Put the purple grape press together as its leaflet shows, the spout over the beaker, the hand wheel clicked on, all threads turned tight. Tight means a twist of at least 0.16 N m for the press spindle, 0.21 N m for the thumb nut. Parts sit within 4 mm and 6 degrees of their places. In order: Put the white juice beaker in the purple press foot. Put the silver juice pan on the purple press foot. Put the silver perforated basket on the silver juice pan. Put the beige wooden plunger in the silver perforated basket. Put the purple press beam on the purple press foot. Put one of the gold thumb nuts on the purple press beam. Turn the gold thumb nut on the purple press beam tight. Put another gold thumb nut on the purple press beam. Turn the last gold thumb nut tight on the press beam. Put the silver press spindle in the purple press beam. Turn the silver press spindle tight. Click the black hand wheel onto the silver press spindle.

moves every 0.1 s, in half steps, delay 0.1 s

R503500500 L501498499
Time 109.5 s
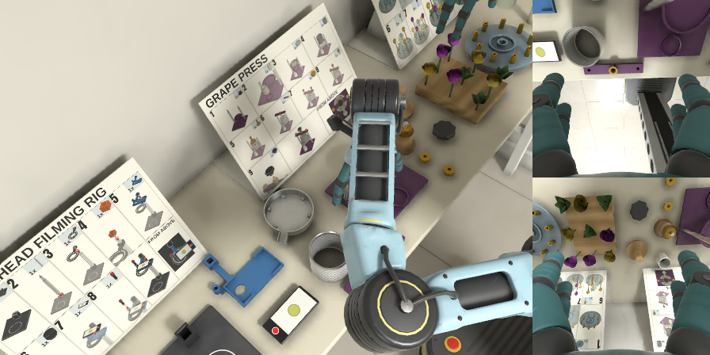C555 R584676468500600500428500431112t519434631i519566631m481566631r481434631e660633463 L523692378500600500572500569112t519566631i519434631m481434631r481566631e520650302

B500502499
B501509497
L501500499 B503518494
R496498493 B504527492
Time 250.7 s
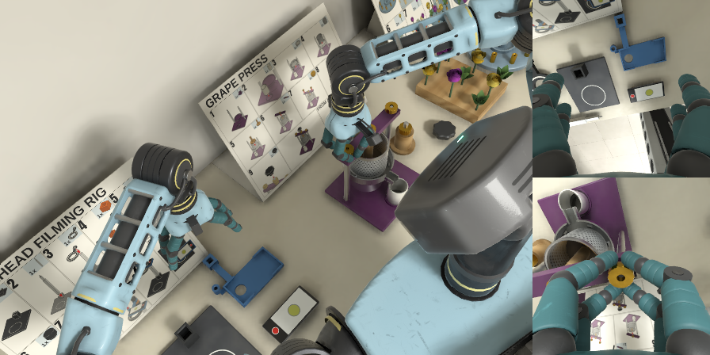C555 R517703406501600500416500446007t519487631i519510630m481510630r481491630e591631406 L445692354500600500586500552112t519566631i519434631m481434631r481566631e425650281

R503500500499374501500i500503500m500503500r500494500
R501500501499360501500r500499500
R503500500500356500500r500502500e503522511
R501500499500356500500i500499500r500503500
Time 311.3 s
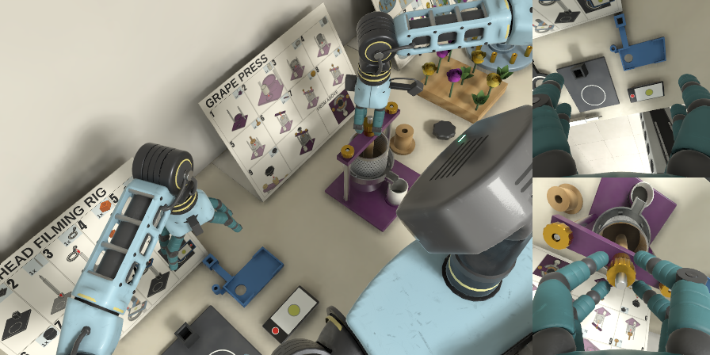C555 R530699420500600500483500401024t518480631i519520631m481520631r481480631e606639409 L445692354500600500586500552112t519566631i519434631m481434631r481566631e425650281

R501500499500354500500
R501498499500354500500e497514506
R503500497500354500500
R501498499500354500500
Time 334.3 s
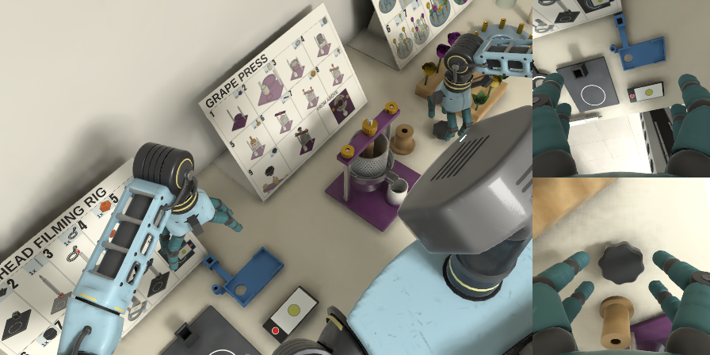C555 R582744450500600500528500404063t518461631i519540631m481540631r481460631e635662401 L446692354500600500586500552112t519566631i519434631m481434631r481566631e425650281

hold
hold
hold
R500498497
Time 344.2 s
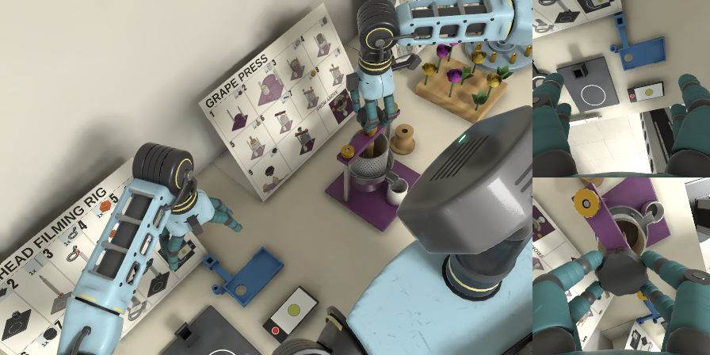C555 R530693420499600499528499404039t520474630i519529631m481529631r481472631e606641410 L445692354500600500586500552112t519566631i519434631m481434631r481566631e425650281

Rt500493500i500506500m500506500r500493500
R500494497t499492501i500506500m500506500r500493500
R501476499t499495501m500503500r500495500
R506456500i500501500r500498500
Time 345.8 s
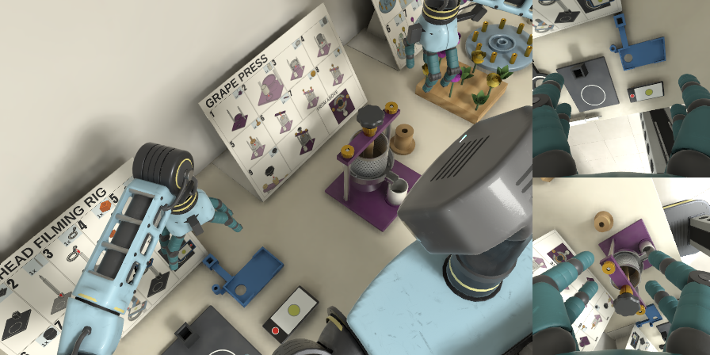C555 R558677431499600500528500404054t519465631i519535631m481535631r481465631e626644403 L446692354500600500586500552112t519566631i519434631m481434631r481566631e425650281

hold
hold
hold
hold
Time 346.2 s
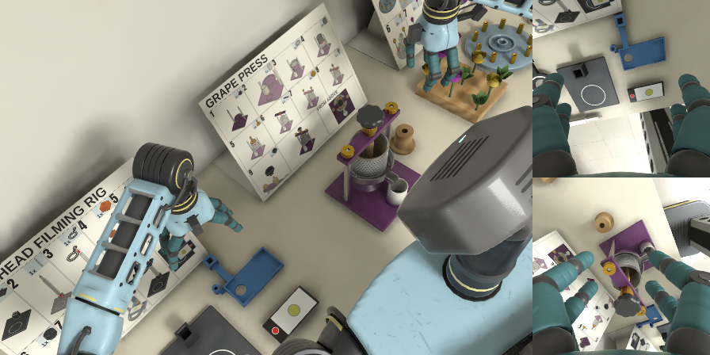C555 R558677431500600500528500404054t519465631i519535631m481535631r481465631e626644403 L446692354500600500586500552112t519566631i519434631m481434631r481566631e425650281

hold
hold
hold
hold
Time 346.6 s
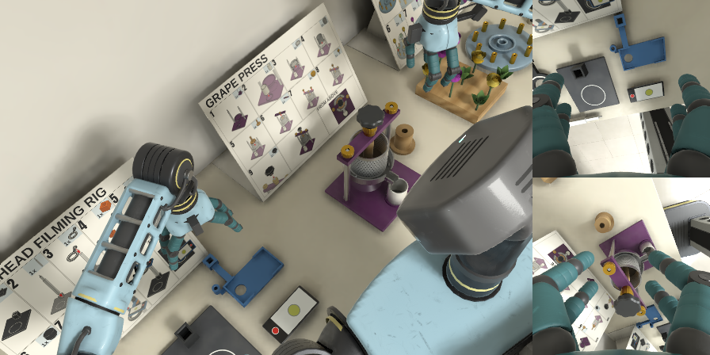C555 R558677431500600500528500404054t519465631i519535631m481535631r481465631e626644403 L446692354500600500586500552112t519566631i519434631m481434631r481566631e425650281

done
